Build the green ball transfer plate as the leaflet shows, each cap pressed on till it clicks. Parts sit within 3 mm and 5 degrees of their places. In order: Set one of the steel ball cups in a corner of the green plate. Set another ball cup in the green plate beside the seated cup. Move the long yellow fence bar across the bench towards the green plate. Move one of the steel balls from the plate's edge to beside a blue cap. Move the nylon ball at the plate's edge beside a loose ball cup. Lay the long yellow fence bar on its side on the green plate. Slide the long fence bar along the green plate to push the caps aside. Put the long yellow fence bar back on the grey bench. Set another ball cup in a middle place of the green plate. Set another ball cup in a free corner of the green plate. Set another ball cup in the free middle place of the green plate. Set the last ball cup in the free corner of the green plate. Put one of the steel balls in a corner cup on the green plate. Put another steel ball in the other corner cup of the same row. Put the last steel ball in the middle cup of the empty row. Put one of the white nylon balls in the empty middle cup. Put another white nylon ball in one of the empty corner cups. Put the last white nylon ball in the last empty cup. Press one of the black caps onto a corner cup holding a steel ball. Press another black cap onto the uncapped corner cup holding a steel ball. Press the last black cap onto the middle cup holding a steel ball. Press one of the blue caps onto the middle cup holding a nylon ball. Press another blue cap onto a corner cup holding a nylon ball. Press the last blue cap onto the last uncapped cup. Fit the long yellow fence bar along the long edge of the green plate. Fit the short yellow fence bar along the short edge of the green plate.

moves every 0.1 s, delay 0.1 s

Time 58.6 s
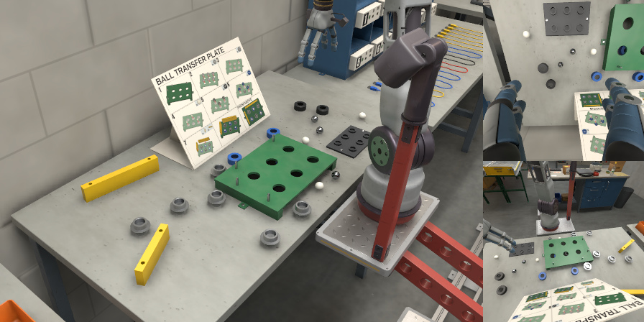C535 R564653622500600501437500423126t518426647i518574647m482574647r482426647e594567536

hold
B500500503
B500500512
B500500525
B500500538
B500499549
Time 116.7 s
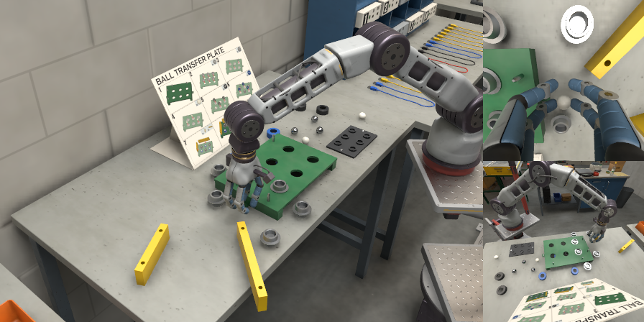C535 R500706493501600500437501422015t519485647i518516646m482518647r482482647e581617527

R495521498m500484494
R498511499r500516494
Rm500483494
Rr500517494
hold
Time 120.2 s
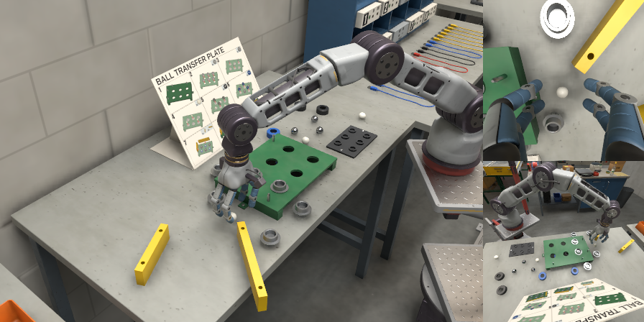C535 R498700488497600498429497430064t519460647i518540647m482540646r482460646e583614526

R516483451496517505500
R516488447497517505500
R515490447497516505500
R515491446497516504500
R515490446497516505500
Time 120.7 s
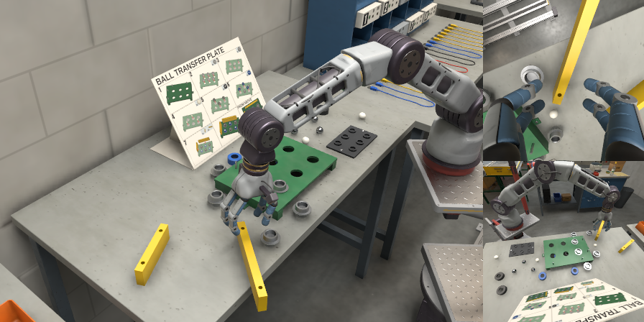C535 R506692462488599494412486454064t519460647i518540647m482540646r482460646e591611515

R514491446498516505500
R515491447498516505500
R515494450498515505500
R514496460498512508500
R513500474497507511500
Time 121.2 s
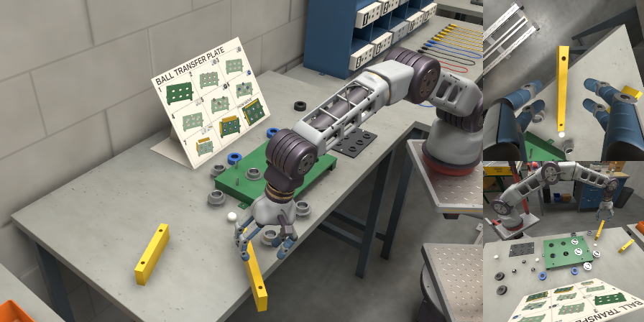C535 R513689436477597495405476479064t519460647i518540647m482540646r482460646e597617502

R513504485496503515500
R513507490496501518500
R513510492496500519500
R513511494496500519500
R513511496496500519500
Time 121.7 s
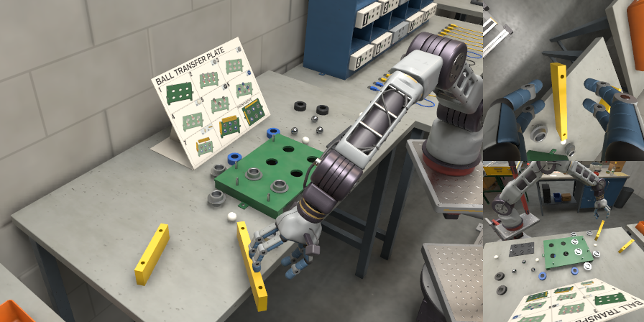C535 R518692431448585490416448484064t519460647i518540647m482540646r482460646e610604501

R512512498497500519500
R511513499497499518500
R510513500497499517500
R508512501496500517500
R507513501496501518500
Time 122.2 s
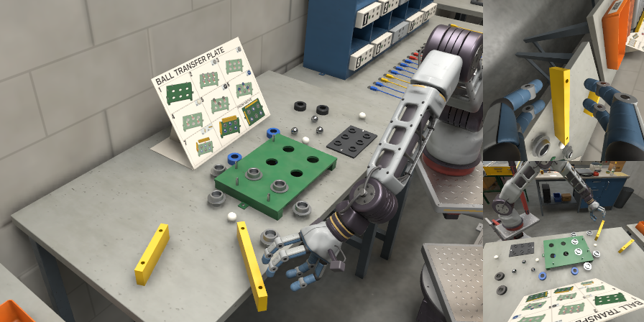C535 R523698430425564486437424487064t519460647i518540647m482540646r482460646e616601498

R505514500496500520500
R503515500496500520500
R501516500496500520500
R499516499496500519500
R497517498496500519500
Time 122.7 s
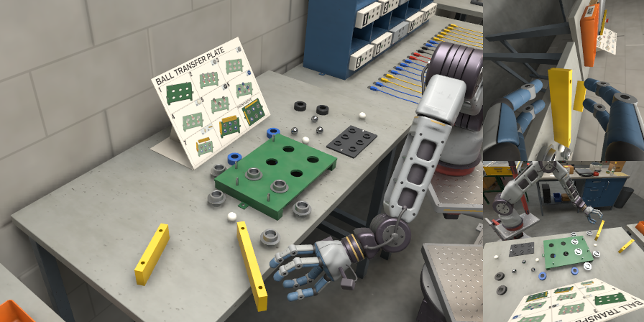C535 R524705430408535483466406493064t519460647i518540647m482540646r482460646e616611490

R494518499496500520500
R493518499496500520500
R493517499496499518500
R494513499497499515500
R496508500498500509500
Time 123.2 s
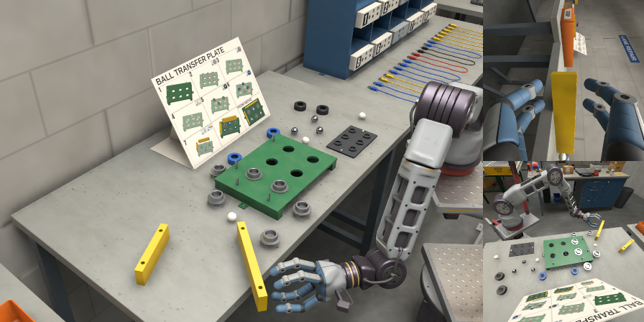C535 R521712429402503481497400499064t519460647i518540647m482540646r482460646e610630482

hold
R500500500500500501500
hold
hold
hold
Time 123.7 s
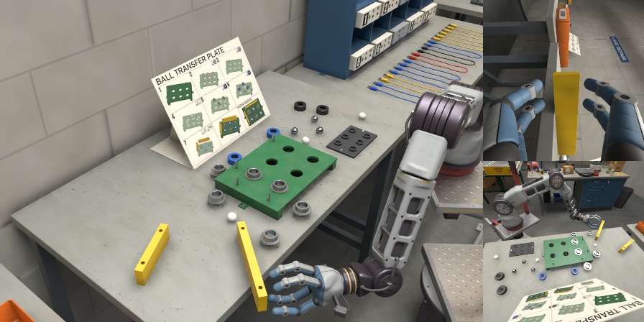C535 R520713429402500481500400500064t519460647i518540647m482540646r482460646e610633481

hold
R493497498
R487494496
R483495496
R484498497
R487501498
R491500498
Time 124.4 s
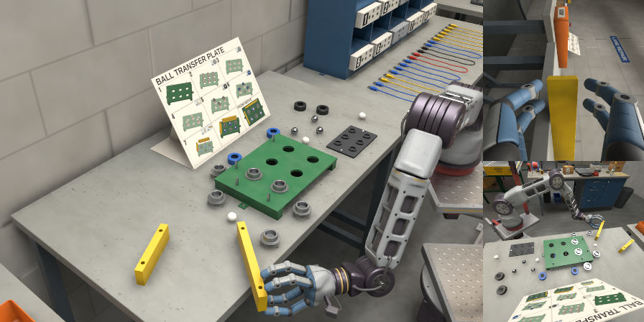C535 R514711428402500481500400500064t519460647i518540647m482540646r482460646e607634482

hold
R498500500
hold
hold
Rt500502499i500498500m500498500r500502500
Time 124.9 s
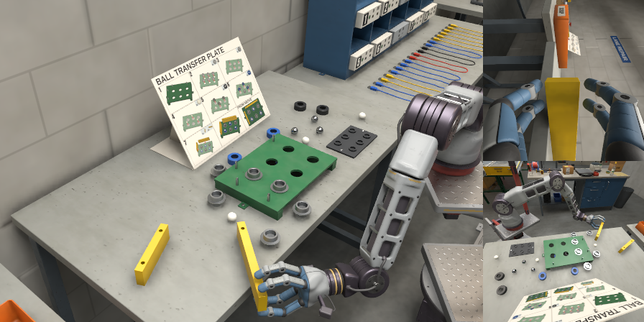C535 R512711427402500481500400500064t519460647i518540647m482540646r482460646e606635483

Rt500505499i500495500m500495500r500505500
Rt500505500
Rt500505500i500495500m500495500r500505500
Rt500505500i500495500m500495500r500505500
Rt500505500i500495500m500495500r500505500
Rt500505500i500495500m500495500r500505500
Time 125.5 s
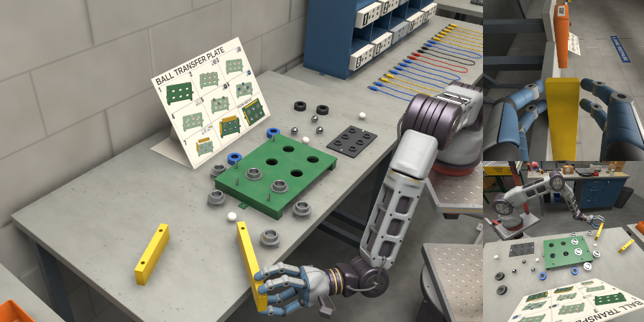C535 R512711427402500481500400500049t519467646i518533647m482533646r482467646e606635483

Rt500499500i500495500m500495500r500505500
Ri500499500m500499500r500499500
Rt500515496i500479494m500480495r500521495
Rt500531489i500460483m500460483r500541483
Rt500541481i500448469m500448470r500554469
R500498500t500539482i500449470r500553470
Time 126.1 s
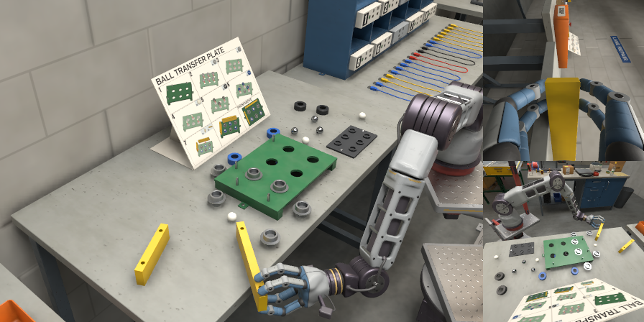C535 R512712427402500481500400500043t519470646i518529646m482529646r482470646e606635483

R500488500500500498500
R501474500501499496500r500551471
R501456500502497494500
R502447502503495491500
R505440503503495488500
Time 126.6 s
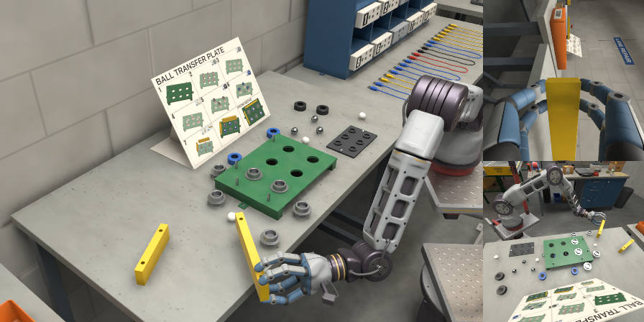C535 R512697427403509477492400498043t519470646i518529646m482529646r482470646e610618489

R510440505504494486500
R516442507505493485500
R521446510506493484500
R528455512506492483500
R535464515507492483500
